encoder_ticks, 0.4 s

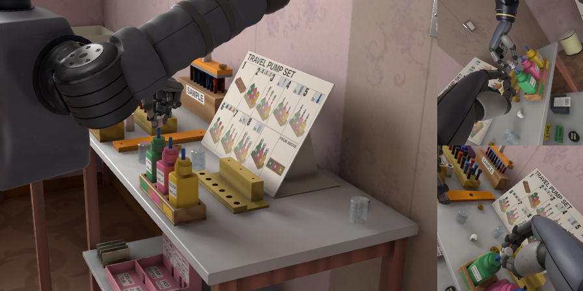R joints 115 12 -111 134 -131 74 -62, 392 49 992, 14 11 -98, 94 30 17, 10, tips 15 32 125, 24 58 125, 6 57 124, -10 43 56, -22 42 51. L joints 76 97 -85 130 139 -44 -68, 352 236 996, 11 -36 -93, -25 89 -38, 0, tips 33 -78 95, 29 -110 121, 5 -41 64, -10 -38 59, -22 -37 55. Torso joints 675. Base. Camera -430 -1013 1413, 65 68 -34, 73 -68 1
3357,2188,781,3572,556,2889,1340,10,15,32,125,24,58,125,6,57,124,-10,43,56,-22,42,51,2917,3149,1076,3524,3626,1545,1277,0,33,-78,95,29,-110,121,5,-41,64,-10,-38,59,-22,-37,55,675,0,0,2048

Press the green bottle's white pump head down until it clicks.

3291,2344,792,3559,561,2695,1308,0,16,46,121,22,50,123,6,49,121,-10,43,56,-21,42,51,2917,3151,1075,3523,3628,1544,1273,0,33,-78,95,29,-110,121,5,-41,64,-10,-38,59,-22,-38,55,675,0,0,2048
